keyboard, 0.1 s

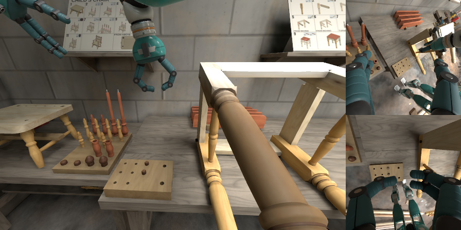R -44 85 401, 19 98 9, 98 -19 -2, 23, tips 0 -21 130, 12 20 131, -12 19 131. L -328 -65 432, 70 66 28, 68 -50 -54, 126, tips 0 75 146, 12 -73 147, -12 -73 147. Base. Head -5 23. Camera 1061, 0 39 92, 100 0 0

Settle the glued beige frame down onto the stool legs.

R> z2 thumb 0 -1 2 index 0 2 2 middle 0 1 2
